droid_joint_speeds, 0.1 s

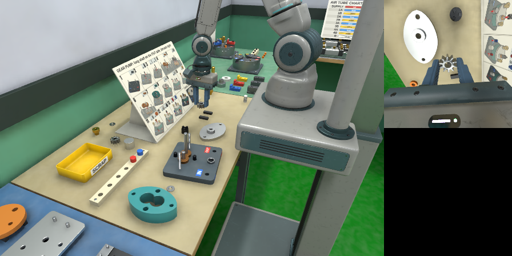R joints 14 28 11 142 -26 12 -62, 371 -25 102, 0 0 -100, 99 -12 0, 33. Torso joints 614. Base. Camera 33 831 550, 34 -78 -52, -92 -40 0

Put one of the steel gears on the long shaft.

[-0.94, -0.16, -0.05, 0.03, 0.52, 0.09, 0.44, 0.77, -0.002, 0.000, 0.000, 0.00]
